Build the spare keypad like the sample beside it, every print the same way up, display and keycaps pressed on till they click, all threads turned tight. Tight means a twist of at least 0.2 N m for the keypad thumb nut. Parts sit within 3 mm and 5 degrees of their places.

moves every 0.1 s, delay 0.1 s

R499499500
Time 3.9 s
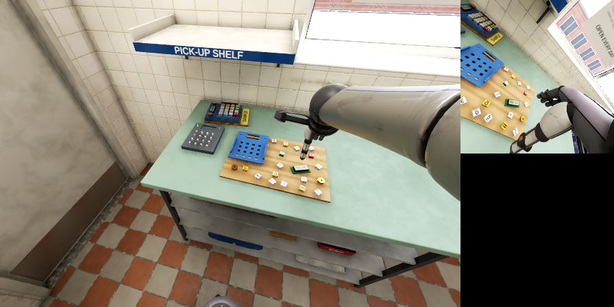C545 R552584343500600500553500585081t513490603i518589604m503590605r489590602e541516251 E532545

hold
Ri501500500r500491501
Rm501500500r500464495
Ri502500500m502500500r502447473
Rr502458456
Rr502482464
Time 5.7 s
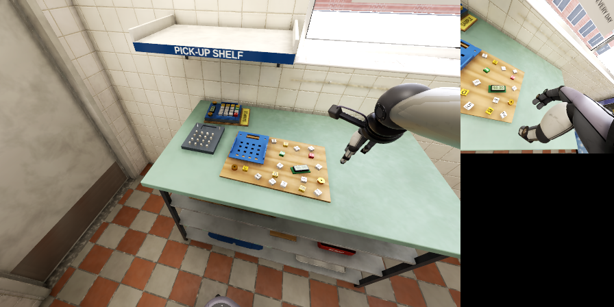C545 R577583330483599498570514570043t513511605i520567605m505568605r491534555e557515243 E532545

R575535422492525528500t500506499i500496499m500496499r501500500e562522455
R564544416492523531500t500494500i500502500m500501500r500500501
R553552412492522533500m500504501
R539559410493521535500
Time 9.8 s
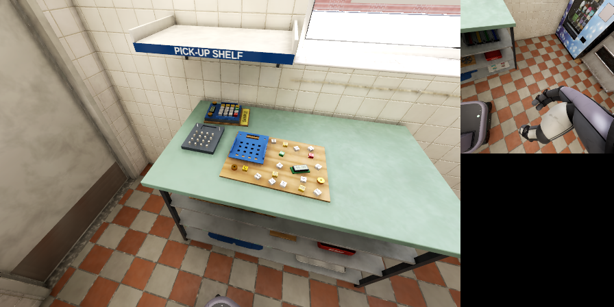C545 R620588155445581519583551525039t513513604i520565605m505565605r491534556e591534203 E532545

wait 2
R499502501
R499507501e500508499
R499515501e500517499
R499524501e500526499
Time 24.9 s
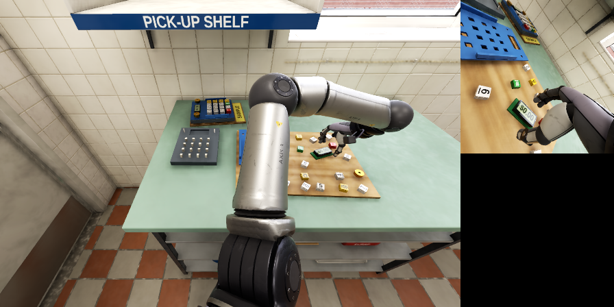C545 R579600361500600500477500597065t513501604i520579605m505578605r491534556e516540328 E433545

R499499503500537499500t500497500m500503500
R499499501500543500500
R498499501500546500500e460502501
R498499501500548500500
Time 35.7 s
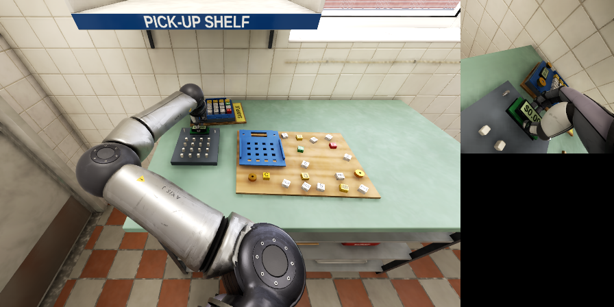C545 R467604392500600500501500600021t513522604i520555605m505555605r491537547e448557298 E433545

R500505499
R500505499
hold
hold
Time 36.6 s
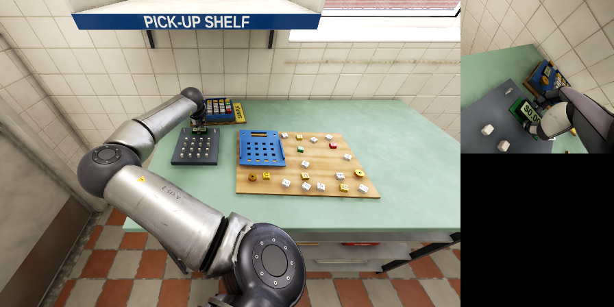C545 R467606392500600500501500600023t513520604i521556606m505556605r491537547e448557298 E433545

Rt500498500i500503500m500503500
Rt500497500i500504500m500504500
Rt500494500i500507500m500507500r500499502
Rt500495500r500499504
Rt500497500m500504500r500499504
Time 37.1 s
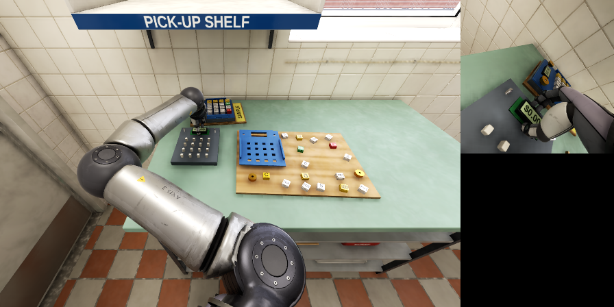C545 R467606392500600500501500600035t513515604i520563606m505563605r491536549e448557298 E433545

Rr500499505
Rr500499504
R500495499r500499504e499502499
R500489499e500500500
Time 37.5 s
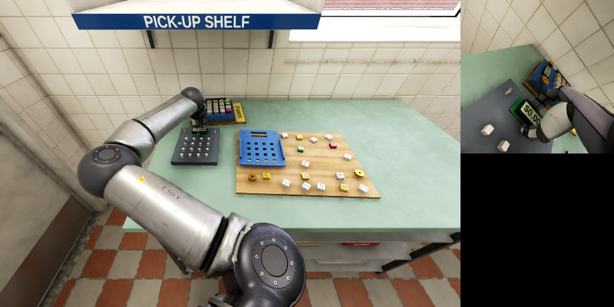C545 R467606392500600500501500600038t512514604i520564605m505564605r492534554e448557298 E433545

R500484499
R500481498
R500483499
hold
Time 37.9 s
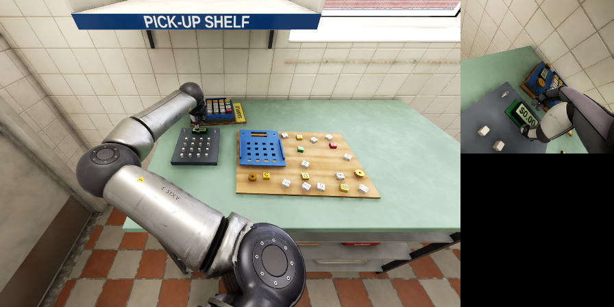C545 R467602392500600500501500600038t512514604i520564605m505564605r492534556e448557298 E433545

R501494499
hold
hold
hold
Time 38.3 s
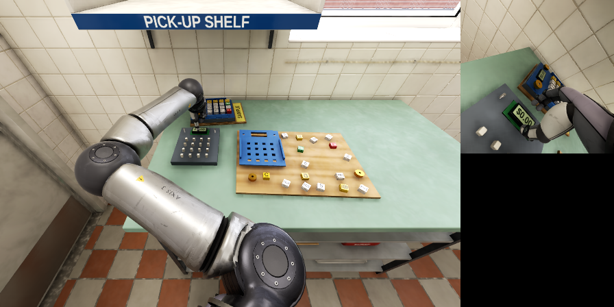C545 R467600392500600500501500600038t513514604i520564605m505564605r492534556e449556298 E433545

R500499499
hold
hold
R499499499
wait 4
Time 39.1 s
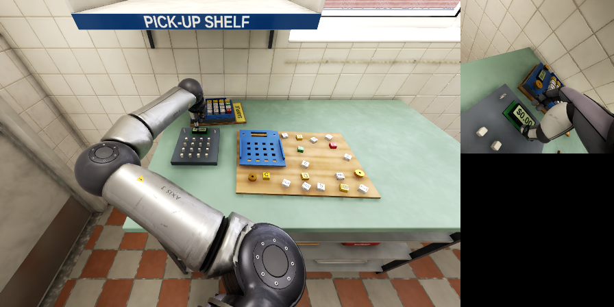C545 R467600392500600500501500600038t513514604i520564605m505564605r492534556e449556297 E433545

R500502488498499500500
R500505478496499500500
R500508477
R500510484
R500512492e496507496
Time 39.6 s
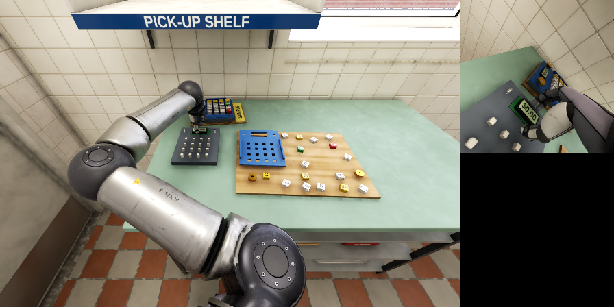C545 R467602387500600497500503600038t513514604i520564605m505564605r492534556e447555294 E433545

R500514497
R500515498i499501500
R500519499
R500519499
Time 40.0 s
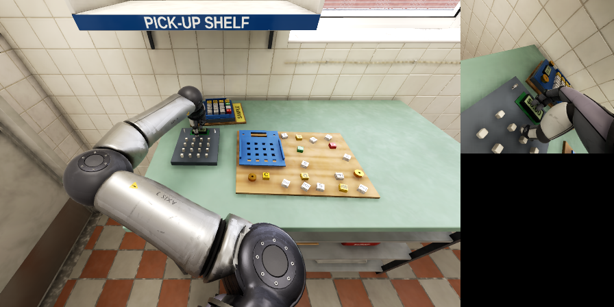C545 R466604387500600498500502600038t513514604i520564605m505565605r492534556e446556294 E433545

hold
Rm501501501
hold
Ri499502501m501501502
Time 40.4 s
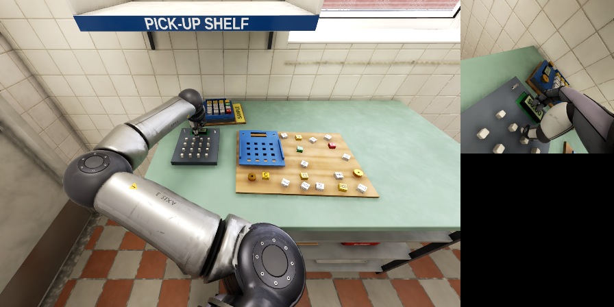C544 R466604388499600500500500600038t513514604i520564605m505564604r492534556e446557295 E433545

hold
R500515499
R500506499497500499500i499502502
R500496500499500499500
R501493505m502501502
R501492511
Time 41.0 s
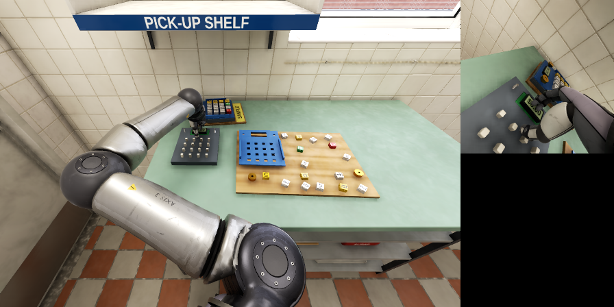C545 R467604387500600500499500600038t513514604i519565606m506565606r492534556e446556293 E433545

R501494515500500500500e505503514
R501498516i500499499m499500499e505505515
R500505511i501499499m499499499
R500510507m499499499
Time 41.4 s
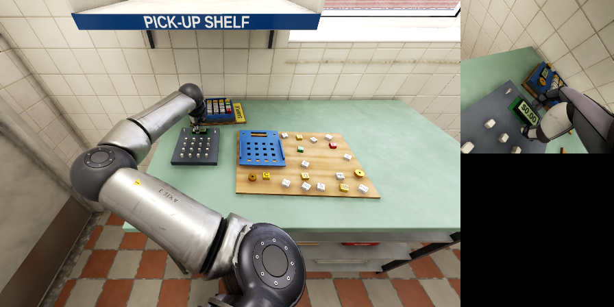C545 R467603391500600500499500600039t513514604i519565606m506565606r492534556e447556296 E433545

R500511502
R501510500
hold
hold
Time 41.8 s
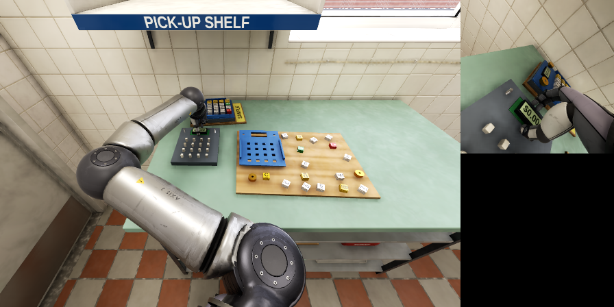C545 R467606392500600500499500600038t513514604i520565606m506565605r492534556e448558297 E433545

R500501499
hold
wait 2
Rt500504500i500495500m500495500
Rt500510500i500494500
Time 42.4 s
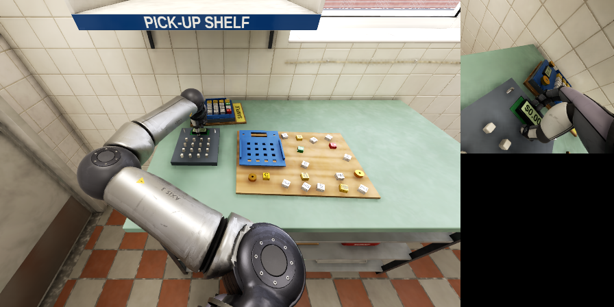C545 R467607392500600500499500600038t513514604i520564606m506564605r492534556e448558298 E433545

Rt500505500i500494500m500495500
Rt500504500i500494500m500494500
Rt500499500i500498500m500497500
Rt500505499i499497499m500498499r500500499
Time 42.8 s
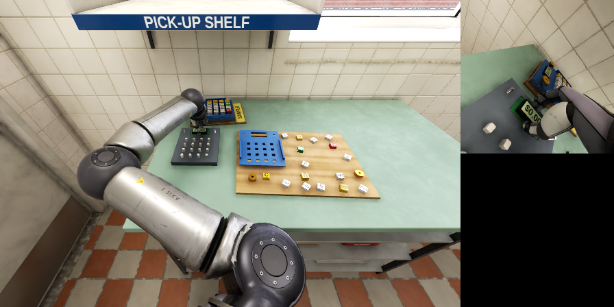C545 R467607392500600500499500600025t513520604i520558606m506558606r492534556e448558298 E433545

Rt501510498i499495499m500496498r500500497
Rt501514496i499493498m499494497
hold
R500498499t501513497i499492498m500494498r500500498
R500496499r500500498
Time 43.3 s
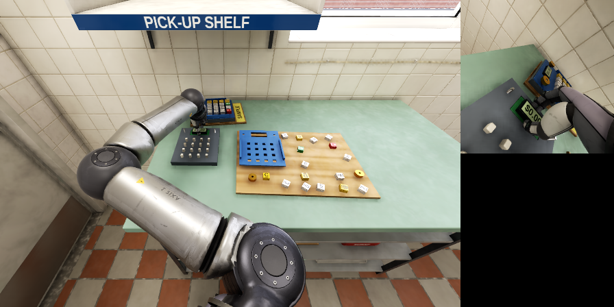C545 R467607392500600500499500600021t513522604i520556605m505556605r492534553e448558298 E433545

Rr500500498
R500495499r500500498
hold
Rr500501498
hold
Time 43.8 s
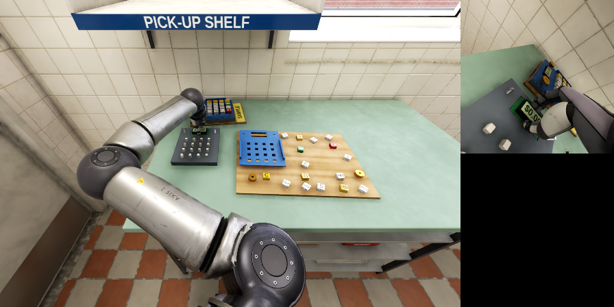C545 R467607392500600500499500600022t512522604i520556605m506556605r492535549e448558297 E433545

hold
Rt500507498i500496499m500497499
Rt500501500i500501500m500501500r500499501
Rt500499500i500502500m500502500
Rt500498500i500503500m500503500
Rt500496500i500504500m500504500
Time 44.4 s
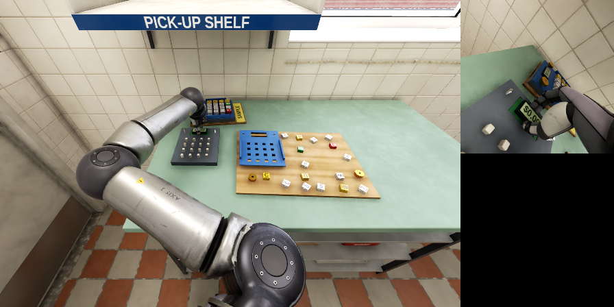C545 R467606392500600500499500600025t512520605i520558606m506558605r492534549e448558297 E433545

Rt500494500i500506500m500506500r500500501
Ri500505500r500500504
Rr500500505
hold
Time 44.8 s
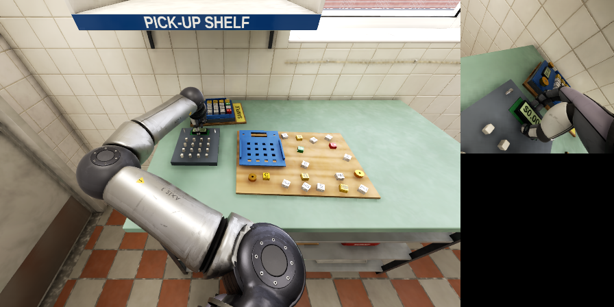C545 R467606392500600500499500600036t512515605i520564606m506564605r492534552e448558297 E433545

Rr500500502
R501496499r500500501
R501490499r500500501
R500485499
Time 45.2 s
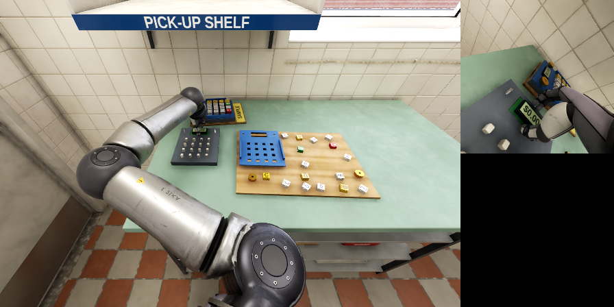C545 R467606392500600500499500600038t512514605i520564606m506564605r492534555e448558297 E433545

R500483499
R500486499
R500490499
hold
